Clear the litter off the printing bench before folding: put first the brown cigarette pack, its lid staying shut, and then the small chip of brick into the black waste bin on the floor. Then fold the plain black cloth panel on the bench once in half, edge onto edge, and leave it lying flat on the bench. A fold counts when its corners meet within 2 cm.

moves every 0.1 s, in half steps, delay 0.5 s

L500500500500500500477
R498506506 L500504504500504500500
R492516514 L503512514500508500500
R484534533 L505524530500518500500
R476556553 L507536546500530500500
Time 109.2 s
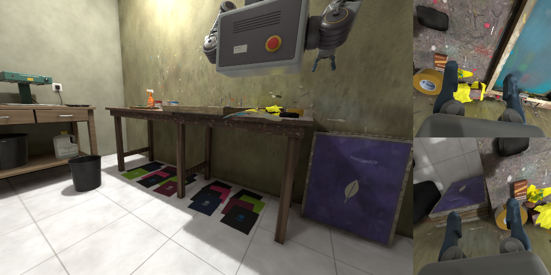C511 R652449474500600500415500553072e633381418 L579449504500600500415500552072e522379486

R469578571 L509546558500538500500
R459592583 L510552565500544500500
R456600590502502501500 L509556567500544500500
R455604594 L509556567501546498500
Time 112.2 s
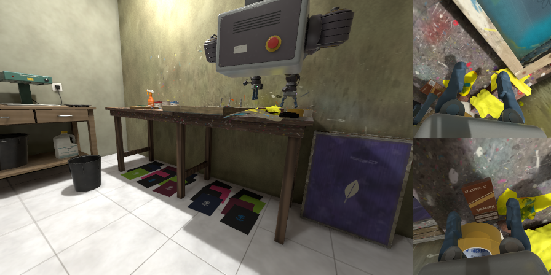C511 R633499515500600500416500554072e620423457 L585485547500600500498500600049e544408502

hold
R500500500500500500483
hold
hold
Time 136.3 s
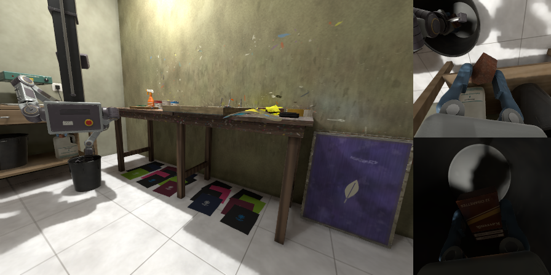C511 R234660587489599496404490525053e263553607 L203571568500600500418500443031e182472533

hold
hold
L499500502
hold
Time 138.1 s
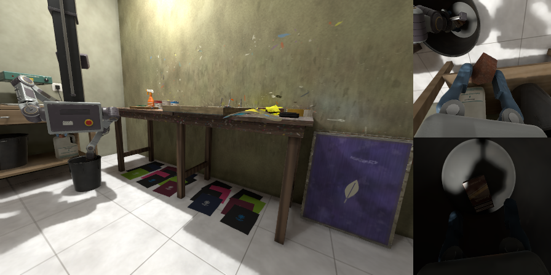C511 R234662587487599497404489524066e264554607 L202571568500600500418500443031e182472533

R499360502504486491500
R500358504504480491500
R503358508503472493500
R504360510502464494500
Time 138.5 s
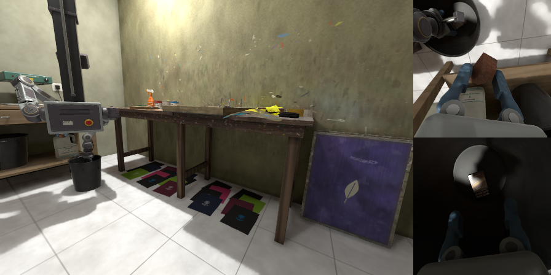C511 R234638587493600498402493521066e260535614 L202571568500600500418500443031e182472533

R507364514502458496500
R510366517501454498500e557398504
R512370522499452497500
R516372528499452497470 L502500501
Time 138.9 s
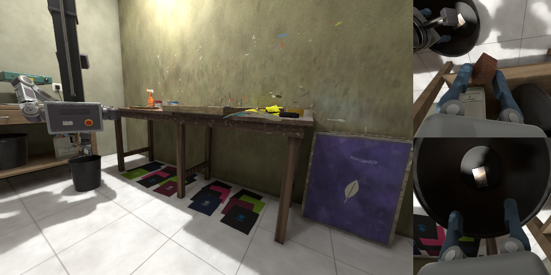C511 R234612587498600500401498513066e261510616 L202571568500600500418500443031e182472533

R522374537499452497500 L511504505500494500500
R527378544501452498500 L525510512500488500500
R535380551501452498500 L548522526500476500500
R542384561501452498500 L571532538500468500500
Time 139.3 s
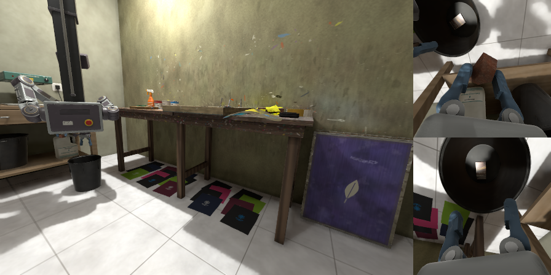C511 R235592589499600500400499493066e267496616 L202571568500600500418500443031e182472533

R546386567499452497500 L587540546501458498500
R547388569499452497500 L594546550501454498500
R546394567498454499500e588466480 L588558545503452499500
R540404560500458500500e572472478 L577570540503452499500
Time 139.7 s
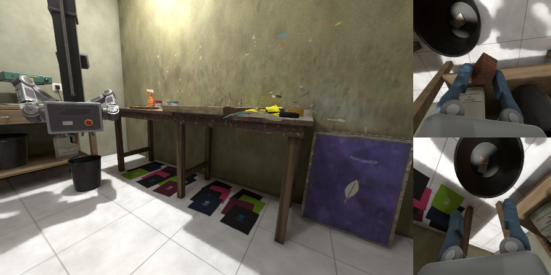C511 R238568595500600500407500463056e285479616 L205572569499600500420499440031e184473537

R532424548500468500500 L559586531503452499500
R523448533501478498500 L542600524501452498500
R512470518501488498500 L524616516503454499500
L511630511503456499500
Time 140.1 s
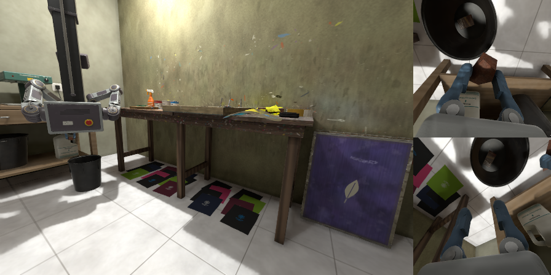C511 R245552605500600500419500442036e298472614 L216578576499600499434499425031e190476548

L502638505503462497500e497628544
L498642504505468498500e485638531
L496644500506478496500e474648515
L494644498509484495500e478650502
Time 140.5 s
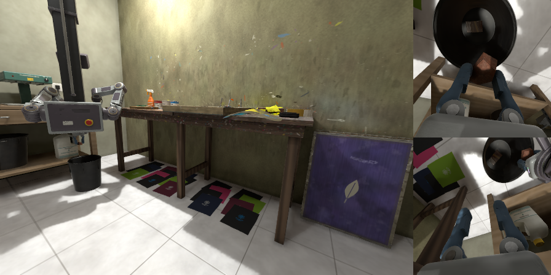C511 R251538613499600500432500427036e308468611 L227591581500600499456499410031e198488562

R500500500 L492644494509490495500e484638491
L492644494509494495500
L492646494510494496500
L493646495510496496500
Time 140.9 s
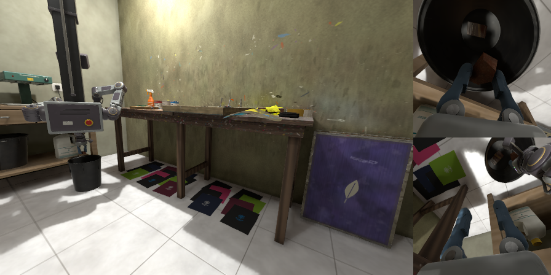C511 R252537614500600500434500425036e309468610 L229613583501600500478501402031e199508570

L493644495511496494500
L491642496509496493500
L491636496509496495500
L491624496509496495500
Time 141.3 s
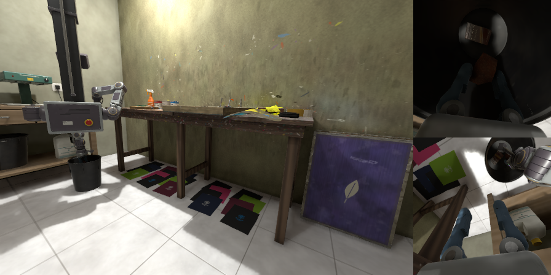C511 R251537614500600500434500425036e309468610 L229640583505600505486505401031e197537569

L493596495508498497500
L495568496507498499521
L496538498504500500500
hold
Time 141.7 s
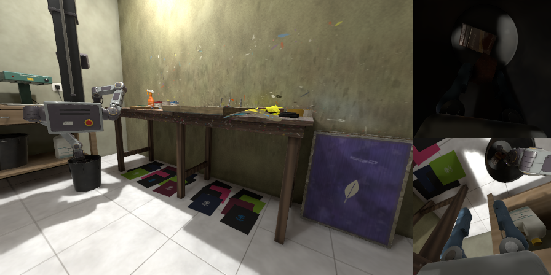C511 R252537614500600500434500425036e309468610 L228661583508599509489510401031e201552564

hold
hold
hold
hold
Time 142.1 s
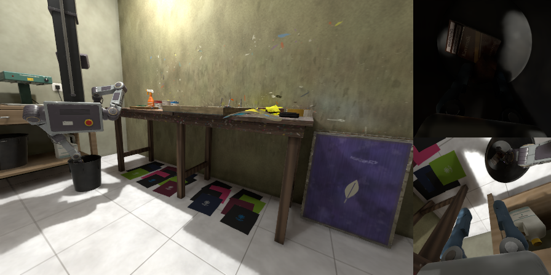C511 R252537614500600500434500425036e309468610 L228679582510599513492514401031e211570552

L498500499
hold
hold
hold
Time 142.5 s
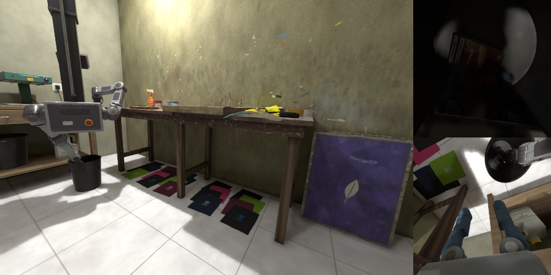C511 R251537614500600500434500425036e309468610 L227681582510598514492515401052e212571551

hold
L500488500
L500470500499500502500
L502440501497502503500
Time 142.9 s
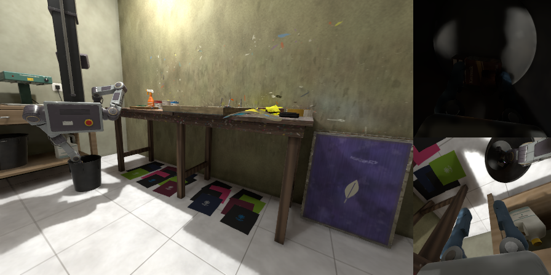C511 R252537614500600500434500425036e309468610 L227681582510598514492515401052e212571551

L501412503494504504500
L503386503491506505500
L504368502491506505500
L504360502491506505500
L504358500491506507500
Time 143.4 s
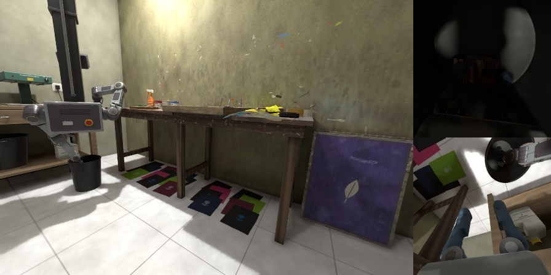C511 R252537614500600500434500425036e309468610 L227679582510599514492515401052e210569553

L504358502491506507500
L504358502491506507500
L504358502491506507500
L502358501491508507500
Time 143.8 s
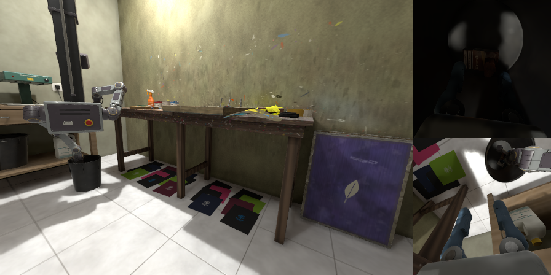C511 R251537614500600500434500425036e309468610 L227662583507599511489512401052e200553563

R500500500 L500358500491512507500
L499358502491518505500
L497358501494528504500
L495360502495536502500
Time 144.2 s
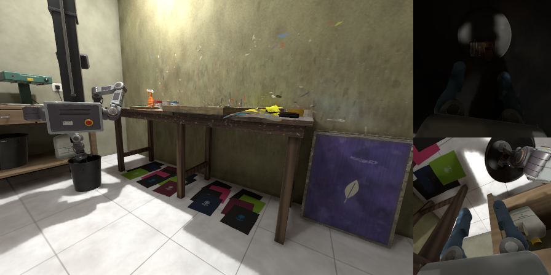C511 R252537614500600500434500425036e309468610 L228639583504600507486507401052e196533569

L488362502497542503500
L487366501497546501500
L480368501497548501500
L473372498498548499484
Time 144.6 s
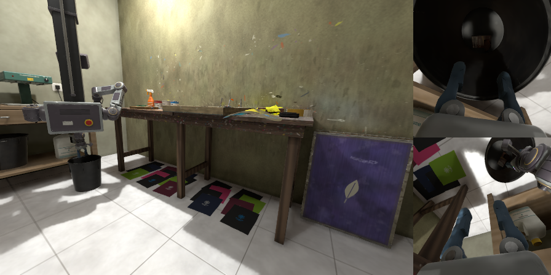C511 R252537614500600500434500425036e309468610 L228615583501600502479502402052e194513569

L463374496498548499500
L454376492498548499500e471426412
L443380487499548502500e470434405
L433384483499548502500
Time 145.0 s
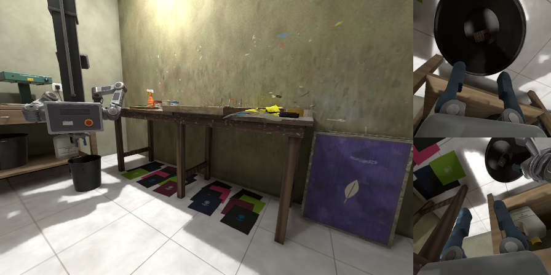C511 R252537614500600500434500425036e309468610 L227592583500600501459501409052e193493562

L425386482497548501500
L420388480498548499500
L421394481498546499500
L428402481498542499500
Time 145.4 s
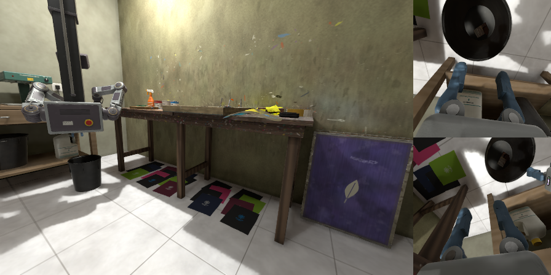C511 R252537614500600500434500425036e309467610 L220569583500600501433501426039e187476545

L443424485497534501500
L461446490498524499500
L478470495
hold
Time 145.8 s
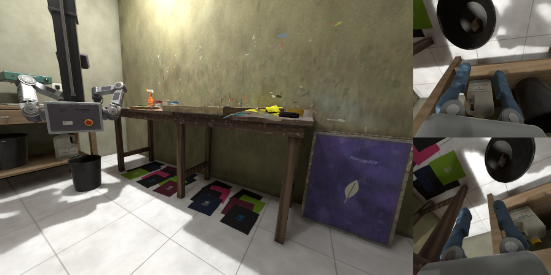C511 R252537614500600500434500425036e309467610 L210552580500600501417500444036e185470532

hold
hold
hold
R500498500 L500496500
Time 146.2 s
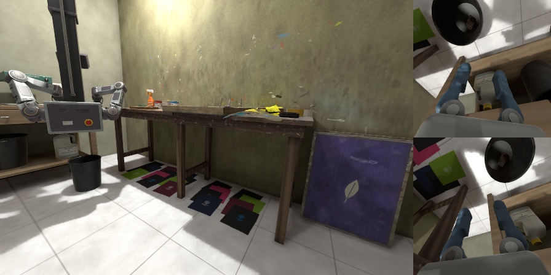C511 R252537614500600500434500425036e309467610 L199538577501600500407501463036e185465520

R500488500e500490500 L500488500e499490502
R500476500e500476500 L500476500e499476502
R500460500e500460500 L500462500e499460502
R500448500e501450498 L499448502e502450501
R500436500e502444494 L499434502e505444498
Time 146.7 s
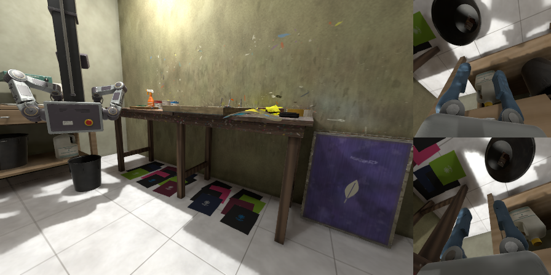C511 R252537614500600500434500425036e309467610 L198537577501600500407501464036e186465520

R500436500e502444496 L500436500e505444498
R500440500e501444498 L500440500e503444499
R500446500e500444500 L500446500e500446500
R500446500e500444500 L500446500e500446500
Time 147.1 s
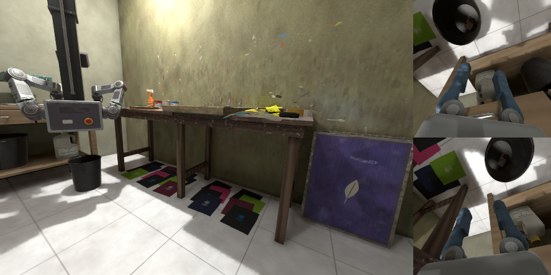C511 R252532614500600500434500425036e309462610 L198532577501600500407501464036e186460520

R500446500e500446500 L500446500e500446500
R500448500e500446500 L500448500e500446500
R500448500e500446500 L500448500e499446502
R500444500e500446500 L500444500e500446500
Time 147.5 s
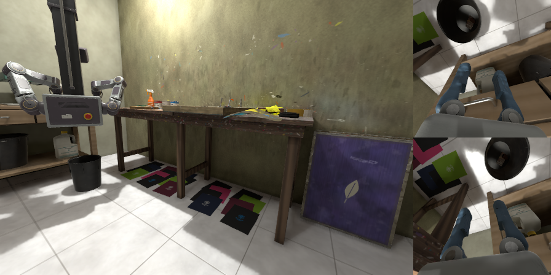C511 R252522614500600500434500425036e309453609 L198522577501600500407501464036e186450520

R500444500e500446500 L500444500e500446500
R500446500e500446500 L500448500e500446500
R500446500e500446500 L500448500e500446500
R500448500e500446500 L500448500e500446500
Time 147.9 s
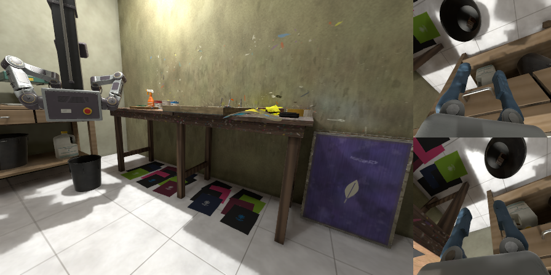C511 R252514614500600500434500425036e309446609 L198514577501600500407501464036e186444520

R500446500e500446500 L500446500e500446500
R500452500e498448504 L500452500e497448503
R500462500e499454508 L500462500e494452504
R500478500e499470508 L500478500e494468504
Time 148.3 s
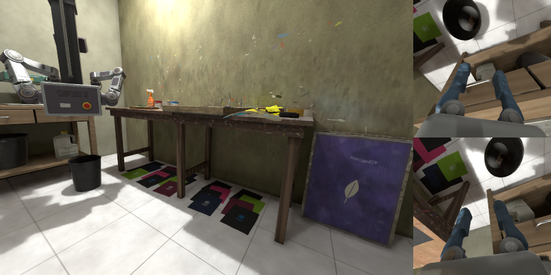C511 R252505614500600500434500425036e309437609 L198505577501600500407501464036e186435520

Re500486504 Le497484503
hold
R500498500
hold
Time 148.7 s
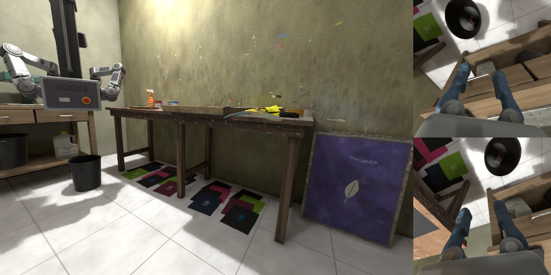C511 R252496614500600500434500425036e309428609 L198496577501600500407501464036e186426520

hold
hold
B501501497
B503502491
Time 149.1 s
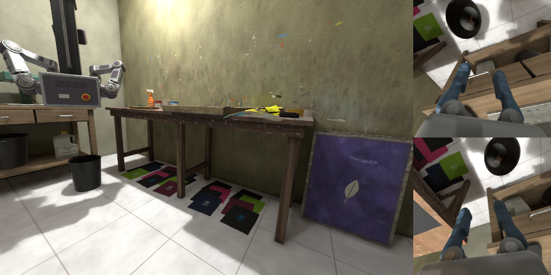C511 R252494614500600500434500425036e309424610 L198494577501600500407501464036e186422520

B505503482
B507505472
B510506463
B513508455
B515509448
B516510442
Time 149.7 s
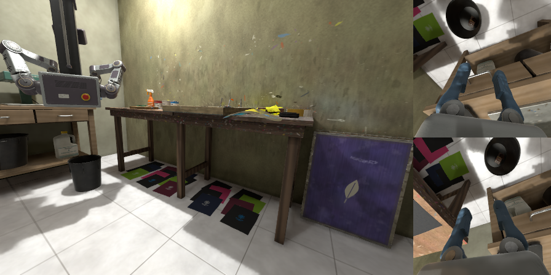C511 R252494614500600500433500426036e309424610 L198494578501600500406501465036e185422521

B518511436
B520512430
B521513425
L499498502502500501500 B522513421
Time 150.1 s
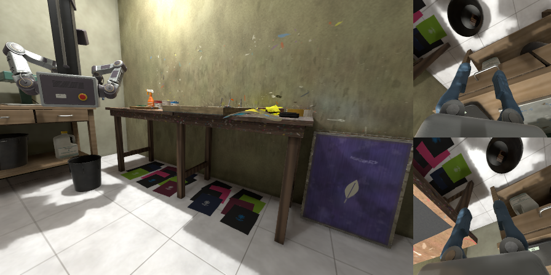C511 R256494618500600500426500433036e313424607 L199494587501600500403501475036e180422532

B523513419
B523514417
L502500501 B523514416
B524514417
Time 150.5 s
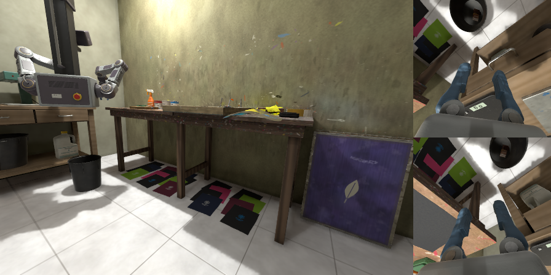C511 R264494622500600500414500448036e318424602 L202494603501600500400500494036e174422553

B524513418
B523513420
B521513423
B520512427
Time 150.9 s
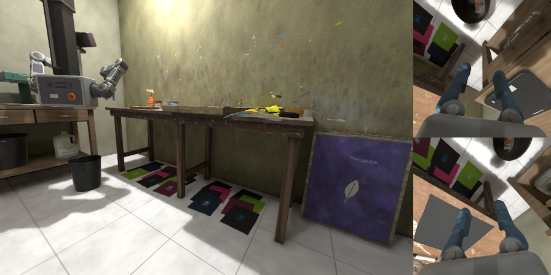C511 R278493627500600500404500473036e324424591 L213493624500600500402500521036e172422587

B519511432
B517511438
B515510445
B514509452
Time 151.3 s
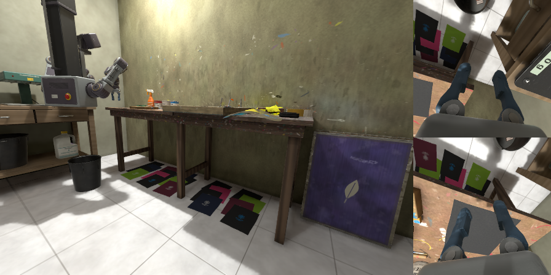C511 R290493627500600500400500497036e326424581 L227493641500600500410500544036e177422614

B512507460
B509505468
B506504476
B504503485
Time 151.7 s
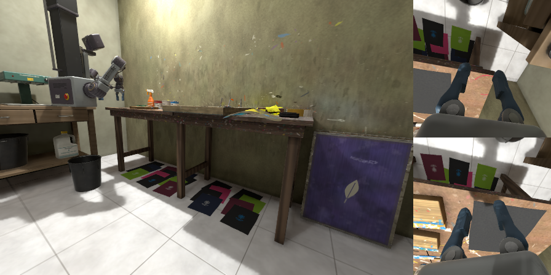C511 R300493625500600500401500517036e326424573 L240493651500600500420500561036e186422633

hold
hold
hold
hold
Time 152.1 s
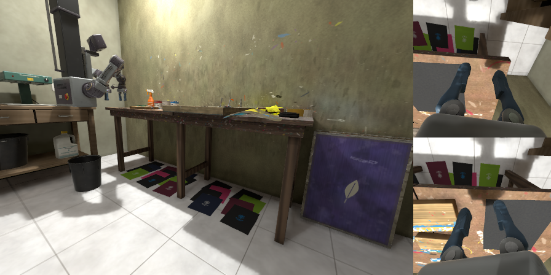C511 R305493624500600500404500527036e326424570 L248493656500600500427500568036e192422642

hold
hold
R501500507500494500500 L505500504500506500500
R503500514500486500500 L512500507500514500500
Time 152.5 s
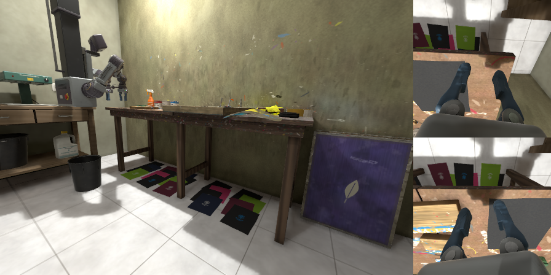C511 R306493623500600500404500529036e326424569 L250493656500600500429500570036e193422644

R505498526500474500500 L522500515500526500500
R504498536500464500500 L530498521500536500500
R506498544500458500500 L537498526500542500500
R505498545500454500500 L541498527500546500500
R506498548500454500500 L541498527500548500500
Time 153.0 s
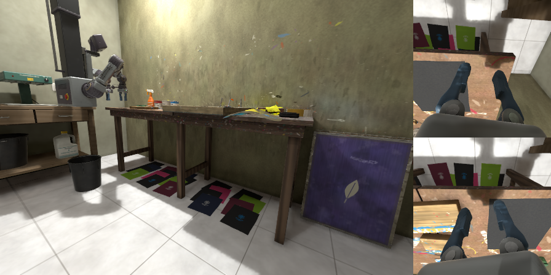C511 R306493623500600500404500528036e325424570 L251493656500600500430500572036e194422644

R506498548500452500500 L541498527500548500500
R506498548502454501500 L539498527500548500500
R506498548503452499500 L541498527503546499500
R507498546503454499500 L541498527503546499500
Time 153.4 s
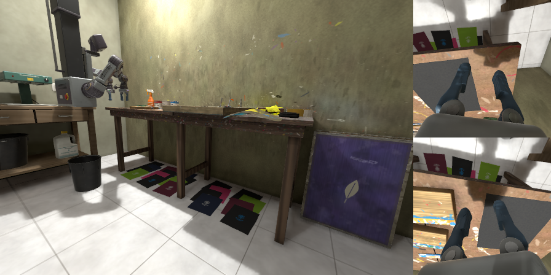C511 R307493628500600500401500512036e323424573 L255493659500600500443500582036e198421643

R507498546501454498500 L541498527501546498500
R506498548500454500500 L541498527500548500500
R506498548500452500500 L541498527501548498500
R506498548500452500500 L541498527500548500500
